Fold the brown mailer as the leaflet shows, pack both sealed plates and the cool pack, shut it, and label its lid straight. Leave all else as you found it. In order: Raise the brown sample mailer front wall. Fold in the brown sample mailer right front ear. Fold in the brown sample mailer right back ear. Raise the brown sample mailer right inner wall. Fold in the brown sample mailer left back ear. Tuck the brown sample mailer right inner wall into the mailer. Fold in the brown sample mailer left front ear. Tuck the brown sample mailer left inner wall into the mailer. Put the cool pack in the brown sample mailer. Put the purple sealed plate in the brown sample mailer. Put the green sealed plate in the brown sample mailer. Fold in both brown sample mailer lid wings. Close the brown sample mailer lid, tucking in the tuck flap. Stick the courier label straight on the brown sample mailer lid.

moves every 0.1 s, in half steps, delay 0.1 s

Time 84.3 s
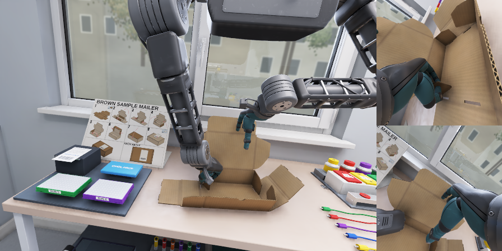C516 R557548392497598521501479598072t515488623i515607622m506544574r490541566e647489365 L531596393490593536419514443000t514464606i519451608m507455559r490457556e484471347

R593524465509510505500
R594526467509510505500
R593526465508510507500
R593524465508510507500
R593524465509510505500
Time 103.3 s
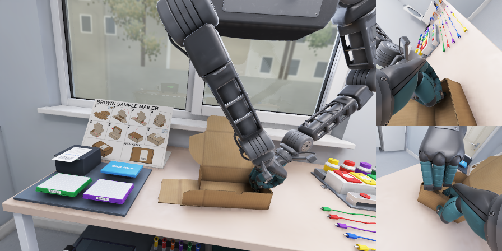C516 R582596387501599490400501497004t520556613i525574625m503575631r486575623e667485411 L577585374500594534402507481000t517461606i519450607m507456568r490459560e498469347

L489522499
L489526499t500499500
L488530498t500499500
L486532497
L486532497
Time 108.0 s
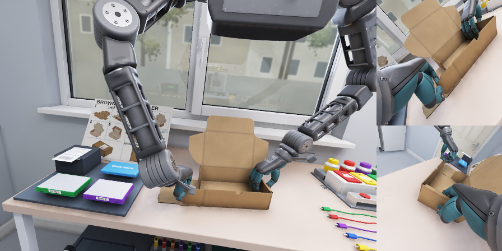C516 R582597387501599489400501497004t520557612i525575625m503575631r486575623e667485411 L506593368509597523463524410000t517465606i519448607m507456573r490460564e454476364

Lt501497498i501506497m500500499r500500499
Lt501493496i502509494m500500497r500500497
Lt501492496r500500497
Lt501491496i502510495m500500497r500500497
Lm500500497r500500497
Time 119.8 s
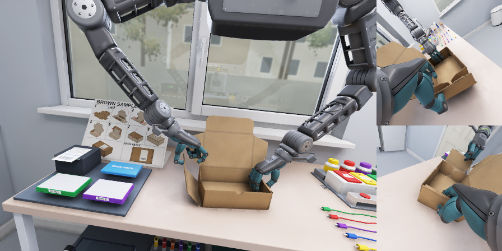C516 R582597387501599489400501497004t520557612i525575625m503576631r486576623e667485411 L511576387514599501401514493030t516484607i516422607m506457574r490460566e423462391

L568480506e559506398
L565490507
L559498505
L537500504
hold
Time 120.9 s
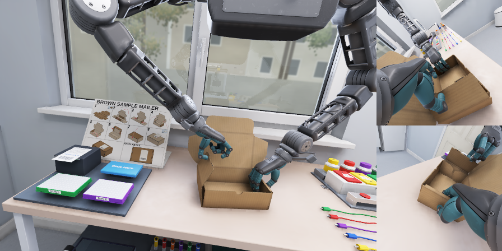C516 R582597387501599490400501497004t520557612i525575625m503576631r486576623e667485411 L532571389514599501401514493029t516484607i516422607m506457574r490460566e439465367

L419484494500496500500t500500499
L415484489502488497500
L424488488501472494500
L442494486502456492500t500501500
L456496480503448490500e487490523
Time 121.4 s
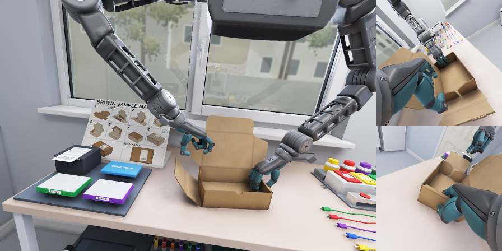C516 R582597387501599490400501497004t520557612i525575625m503576631r486576623e667485411 L513567386516599503403516483029t516483607i516422607m506457574r490460566e423455384

L463496480504448489500e498500508
L467496481504448489500e504510500
L467496481503446490500e510512487
L467498481503446490500e516516479
L466498479503446490500e520516472
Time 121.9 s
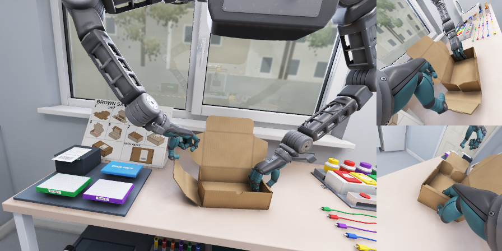C516 R582597387501599490400501497004t520557612i525575625m503576631r486576623e667485411 L503566382521597515424526440029t516484607i516422607m506457574r490460566e422456386

L467498481505448491500e523516467
L467496481505448491500e524520470
L468496480503446490500e527518467
L467498481503446490500
L468498480503446490500
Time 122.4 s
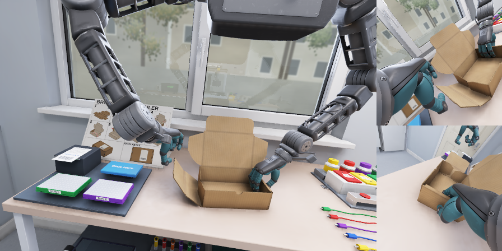C516 R582597387501599489400501497004t520557612i525575625m503576631r486576623e667485411 L494565377520594528464533413029t516484607i516422607m506457574r490460566e428460379

L468498480503446490500e531518469
L468500480502448492500e530520475
L466510483502450492500
L470540483502460492500
L475570488503472495500
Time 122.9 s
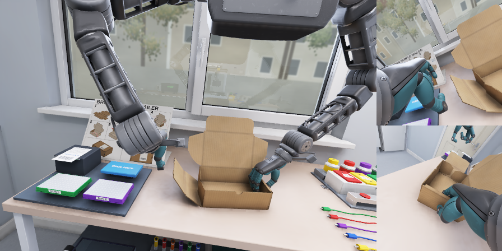C516 R582597387501599489400501497004t520557612i525575625m503576631r486576623e667485411 L485565372513592538512537408029t516484607i516422607m506457574r490460566e437464369

L484578496501486498500
L490568497498498499500
L495540502
L497514501
L498500499499500502500
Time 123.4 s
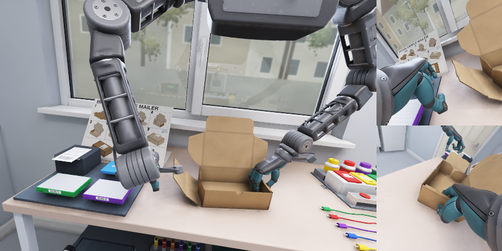C516 R582597387501599490400501497004t520557612i525575625m503576631r486576623e667485411 L482582371511591541524538410029t516484607i516422607m506457574r490460566e449474366

hold
Li500500501
L497500501t501502504i500497506m500500505r500500501
Lt503509512i500488514m499497520r500502513
Lt499518516i502478516m498477542r498490539
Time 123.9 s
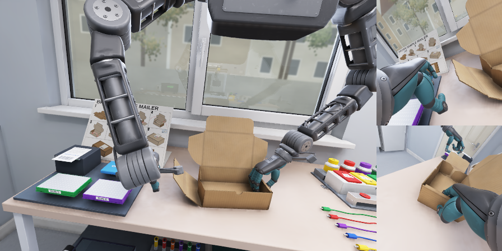C516 R582597387501599490400501497004t520557612i525575625m503576631r486576623e667485411 L481582371511591541524537410032t517485609i516420611m506457577r490460567e450474366

Lt498523512i504477510m498445545r497454554
Lt498518505i505486503m499447530r496436541
Lt501510500m500463509r499444517
Lt500504500i502499500m500482500r501474501
Lt499503500r501489498
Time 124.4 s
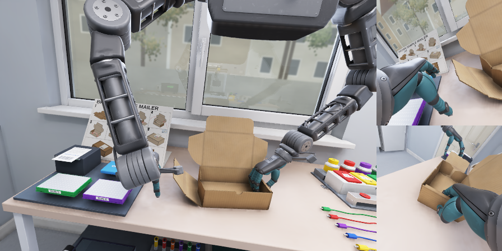C516 R582597387501599490400501497004t520557612i525575625m503576631r486576623e667485411 L481582371511591541524537410096t517510623i521395624m504401626r487400623e449474366

Lm500494500
hold
Lt500509497i501497499m500508501r500505501
Lt502514494i501507502m500508501
Lt502513494m500508501
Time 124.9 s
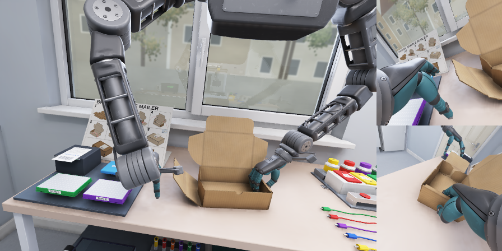C516 R582597387501599490400501497004t520557612i525575625m503576631r486576623e667485411 L481582371511591541524537410096t515516622i522393624m504398626r487396622e449474366

Lt502510495m500508501r500503500
Lt501507496i500508502m500508500r500503500
Lt500505497i500508502m500508500
Li500508502m500508500r500502500
Li500506501m500507499r500502500
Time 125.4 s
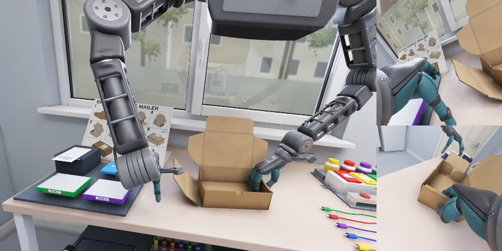C516 R582597387501599490400501497004t520557612i525575625m503576631r486576623e667485411 L481582371511591541524537410096t517530614i522407628m504410627r488402623e449474366

Li500502500r500502500
Li500499500m500503499r500502500
Li500501500
Lr500502499
Li499500500
L510502499500498500500i500501500r500502499
L535508499497492501500i500501500r500502500
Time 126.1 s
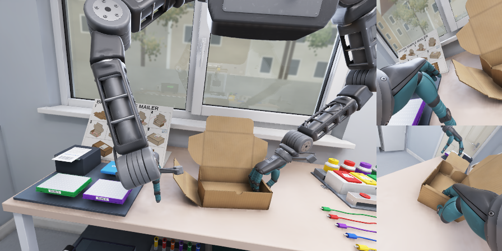C516 R582597387501599490400501497004t520557612i525575625m503576631r486576623e667485411 L481582371511591541524537410096t517531614i522411628m504417626r488406622e449474366

L558510498499486502500i501500500
L573502497506484506500i500501500
L576494494509482512500e573524479
L576490494509480517500i500501500
L575488496507480520500
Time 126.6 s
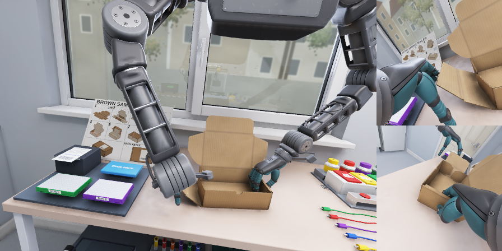C516 R582597387501599490400501497004t520557612i525575625m503576631r486576623e667485411 L496582370502590544533541415096t517531614i522412628m504417626r488408622e463479361

L580488496505480524500i500501500
L572492506503484523500
L557496520503496515500
L539498533502510508500
L531498538503518504500
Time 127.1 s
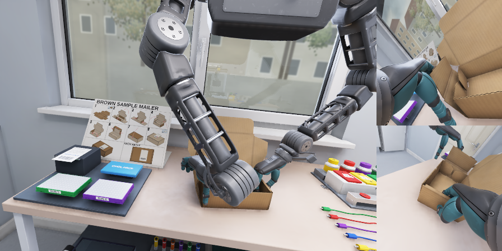C516 R582597387501599490400501497004t520557612i525575625m503576631r486576623e667486411 L515580372479585548536552422096t517531614i522412628m504417626r488408622e485483359

L528500536500526500500
L522502526498532499500e458508518
L517502519494536499500e448504519
L519504515489536499500
L518506512486536497500
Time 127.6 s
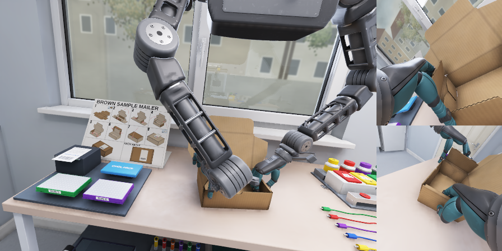C516 R582597387501599490400501497004t520557612i525575625m503576631r486576623e667485411 L523580380490586551515551416096t517531614i521413628m504417626r488408622e477485362

L519510511481534496500
L519510511478532499500
L520512509477530501500t502501500
L518514508476528502500t502500500
L518516508473526503500
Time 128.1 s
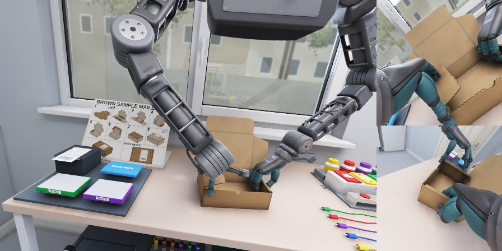C516 R582597387501599490400501497004t520557612i525575625m503576631r486576623e667485411 L528582381504594535488535407096t517531614i520411628m504417626r488408622e463483366

L518518508472524505500t502501500m500501500
L519520504473526508500m500502500
L518520501475526509500t502500501e481502517
L517520503475524509500t501504497m500503500
L511520504475514509500
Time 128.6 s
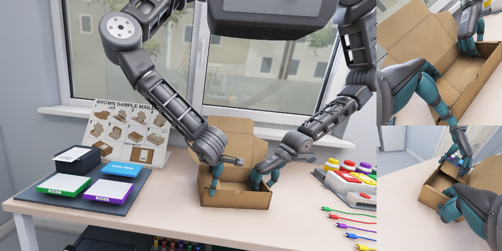C516 R582597387501599490400501497004t520557612i525575625m503576631r486576623e667485411 L533587381503599510464510407096t520527617i522412628m504417625r488408622e455482370

L500522504474496510500
L489520503474480510500t494499500m500498500
L480516503477472508500t492498501
L475512504486468504500t496499501r499502499
L469506506496466503500t497498501r497503500
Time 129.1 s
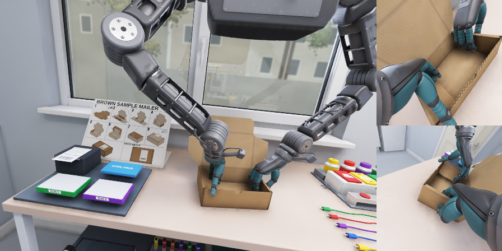C516 R582597387501599490400501497004t520557612i525575625m503576631r486576623e667486411 L533591380496599486469486406096t517532613i522412628m504418625r489405622e457482369

L470502504502470501500t494498500r497504500
L480500503503484502500t492499500r497505501
hold
hold
L489500503488504505500t496501499r498501500
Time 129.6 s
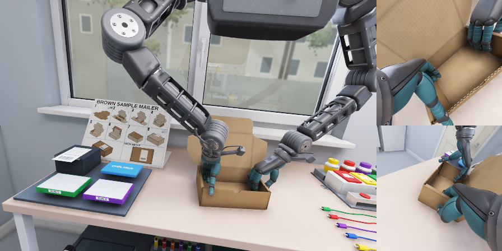C516 R582597387501599490400501497004t520558612i525576625m503577631r485577623e667486411 L530591381499599484487484402096t511530614i522412628m504417625r489407621e457480366

L486496504476512507500t495501498r496501500
L485494506471520507500t495502497r495502500
L485494503476526507500t499502498r494503501
L483496502482532508500t502501500
L482500499487528507500t503500501r495504501
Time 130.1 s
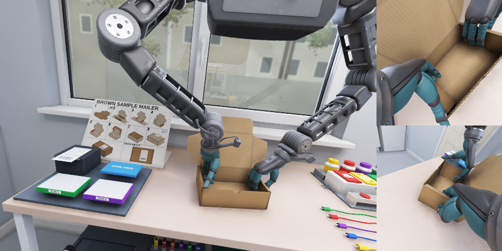C516 R581597387501599490400501497004t520558612i525576625m503577631r485577623e667486411 L528590381491594468474466409096t506531612i522412628m504417625r488407621e453480370

Lt502499501
hold
R500500500500500500500 L500500500500500500500r497503501
Lr498503500
Lr500502500
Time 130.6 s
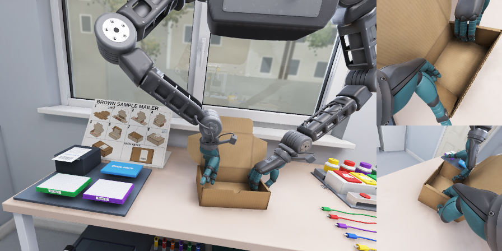C516 R581596387500599490400500497004t520558612i525576625m503577631r485577623e667486411 L527589381486592464462461416096t509530613i522412628m504417625r485408622e450481373

Lr503500499
Lr505499499
Lr505498498
Lr504498499
Lr500498500
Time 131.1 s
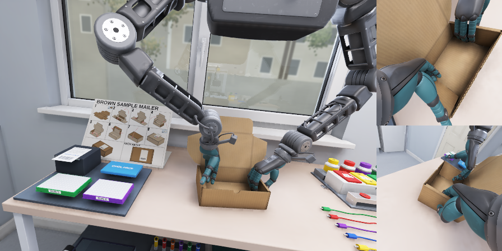C516 R581597387500599490400500496004t520558612i525576625m503577631r485576623e667486411 L527589381485592464463461416096t509530613i522412628m504417625r490407621e450481373

Lr496499502
L494502499500506500500r494501502
L489504499499516502500r494502502
L484506500501520503500r494504502
L484506500501522503500r495505501
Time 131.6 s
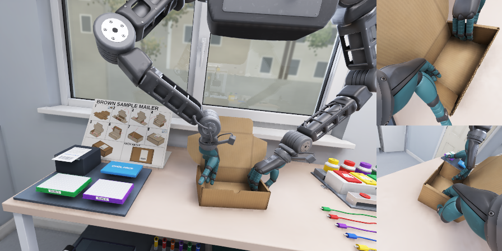C516 R581597387500599490400500496004t520558612i525576625m503577631r485577623e667486411 L526589380483592465458461418096t509530613i522412628m504417625r487406622e449481375

L480506498502528501500r496505500
L479510500503534499500r497503499
L478510502504536497500r499501498
R503502499 L479510500504536497500r500499498
L483510502505536496500r502498498
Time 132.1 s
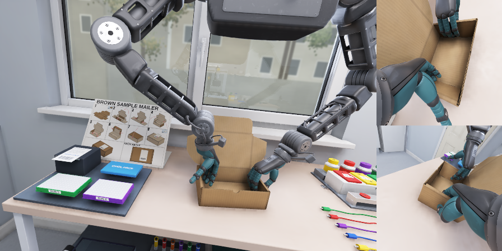C516 R581596387500599490400499496004t520558612i525577625m503577631r485577623e667486411 L522590380476593473436464432096t509530613i522412628m504417625r486409621e445481380

L486510504503536490500r503498500
L488508505502536488500r504499501
L490506506501536487500m500501500r501500502
L493506505502536485500m500502500r499501501
L493508505501534482500m500503500
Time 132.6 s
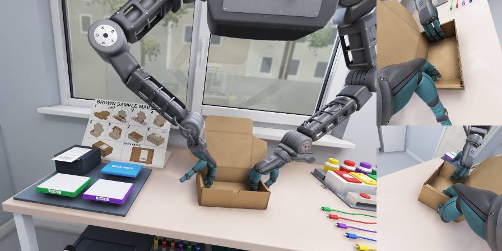C516 R581597387500599490400500497004t520558612i525577625m503577631r485577623e667486411 L519592382477596485414472457096t509530613i522412628m504416625r490406621e439481390

L494508506500532479500m499504501r499501500
L496508507498532478500
L499508506498532478500e490506563
L499508506498530478500m500501500e495508571
L497506505499520486500m500498499
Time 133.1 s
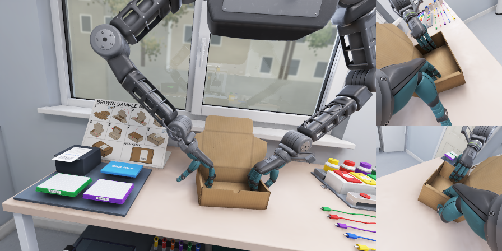C516 R581597387500599490400500497004t520558612i525576625m503577631r485577623e667486410 L518594383491599490402490486096t509530613i522412628m503419626r488407622e435481402

L497502501498508495500m501496498
Lm502496498
Lm502497499
Lm502500500
Lm500504502
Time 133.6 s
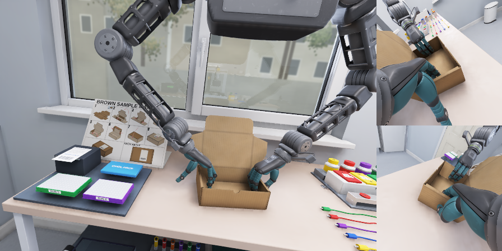C516 R581597387500599490400500497004t520558612i525576625m503577631r485576623e667486411 L517595384497599490400496495096t509530613i522412628m505414624r488407622e435482408

L503500499m499506502
Lm497506502
L503502499m497507502
Lm497506501
Lm498504499
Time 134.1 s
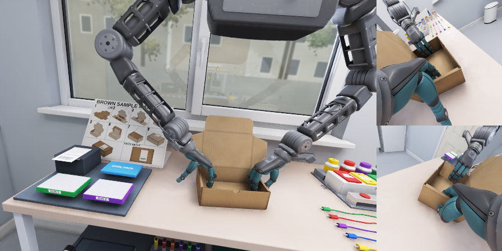C516 R581597387500599490400500497004t520558612i525576625m503577631r485576623e667486411 L518595384497599490400496494096t509530613i522412628m503418627r488407622e435482408

Lm500499498
Lm503494498
Lt507498502i500497499m503498498r500512500
Lt507489506i500514500m502500499r499513500
Lt505481510i502514500m500499500r499512500
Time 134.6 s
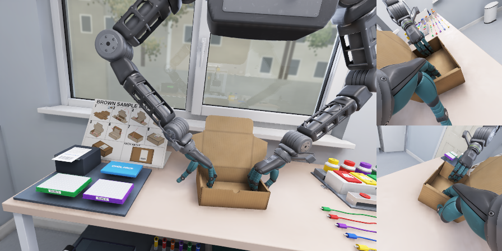C516 R581597387500599490400500497004t520558612i525576625m503577631r485576623e667486411 L518595384497599490400496495096t510530614i522412628m504416625r488409622e435482408

Lt498487506i502514500m500499501r500506500
Lt496480507i499494499m500508501r501507500
Lt497468506i498494499m499506502
Lt499466505m499506502r501500500
Lt502466501i499507499m500501499r500499500
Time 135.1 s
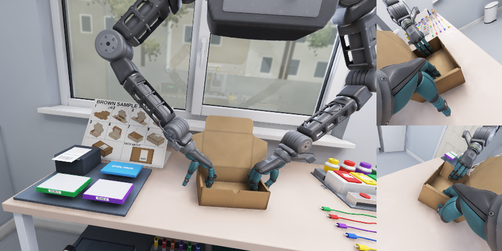C516 R581597387500599490400500497004t520558612i525577625m503577631r485576623e667486411 L518595384497599490400496494068t512502625i522417628m504421626r488423622e435482408

Lt504467496i501509500m500510498r500504500
Lt506468493i502513499m499506502r499506499
Lt506469489i501513498m499505502r499508499
Lt506471487i500513498
Lt506471486i499513498
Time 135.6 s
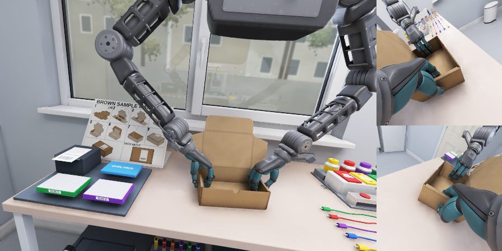C516 R581597387500599490400500497004t520558612i525576625m503577631r485576623e667486411 L518595384496599490400496495020t515461625i523427627m503425628r487426622e435482408

Li500513497m500503500r501504499
L503498502499500497500m500504500r502504499
L501496503500498491500
L497496501500498484500
L495496497501500482500
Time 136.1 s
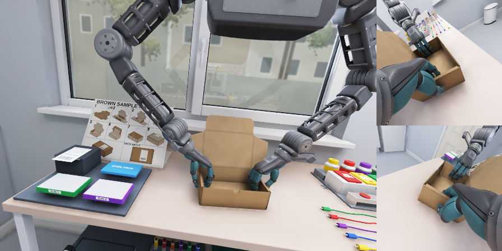C516 R582597387500599490400500497004t520558612i525576625m503576631r485576623e667486411 L518595385500600490400499495019t516459624i524427627m503424629r488425622e434481406

L494496499500500484500
L494496499500500484500
L491496500501500487500e511484431
L492498498r499501500e509488455
L496498500501498498500r498501500e503496483
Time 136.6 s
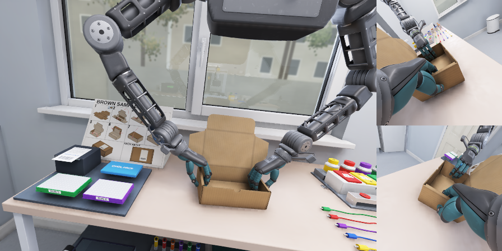C516 R581597387500599489400500496004t520558612i525576625m503577631r485576623e667486411 L517594384515598490401514495013t517454622i525427627m503425629r489425622e435477389

L500500504t503480489i498514497m500504499r497502500
Lr497504500
Lr499505499
L504500500499500502500t504480490r501507499
L510500499500500509500
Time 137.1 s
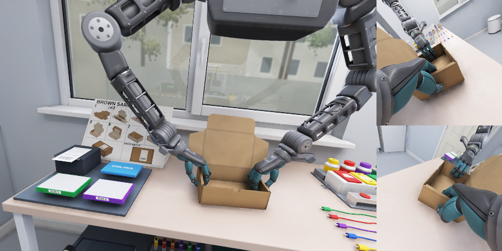C516 R581597387500599490400500496004t520558612i525576625m503577631r485576623e667486411 L516594384516598490401515495012t517453622i524427627m503425629r485424622e435476387

L515500502499500513500
L518498501498500515500
L513500501498498515500r502499500
L512500500498498515500i499511498m500501500r503497500
L507500495497500514500r504496499
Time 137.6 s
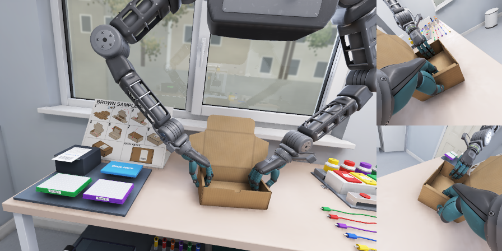C516 R582597387500599490400500496004t520557612i525576625m503576631r486576623e667485410 L517595384504599491400503495013t517456623i524429626m503427628r487427622e434481405

Lt504476488r502498499
L505498498498500503500r499500500
Lr498501501
hold
L505498498502500497500
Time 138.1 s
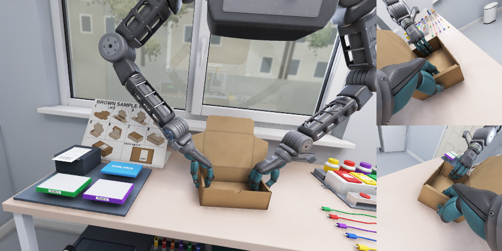C516 R582597387500599489400500496004t520557612i525576625m503576631r485576623e667485411 L517595384496599489400496494013t517456623i524429626m503426629r488424621e436483414

L502496501501500489500
L504494500500500484500
L510494503501500482500
L496496500502500485500r500501500
L491498500501502487500m500503500
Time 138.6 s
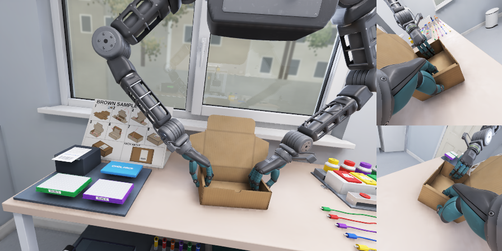C516 R582597387500599489400500496004t520557613i525575625m503576631r486575623e668485411 L518595385506599490400506494013t517456623i524429627m503426629r488425622e434480403

L481500496501500487500e530474377
L482500499t504479489i498513497m500504500e528478405
L484498491r499502499e513486457
Lt503482491r499503498e502496492
hold
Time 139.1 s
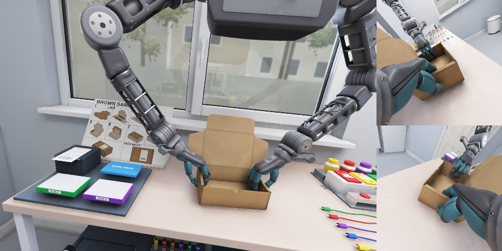C516 R581596387500599489400499496004t520557612i525576625m503576631r485576623e667486411 L516594384516598490401515494010t517451622i524427627m503425629r488424622e438475379

L497500498500500500500
L497500498
L501504498499502506500
L505504498499502513500
L512498502499500513500e492506523
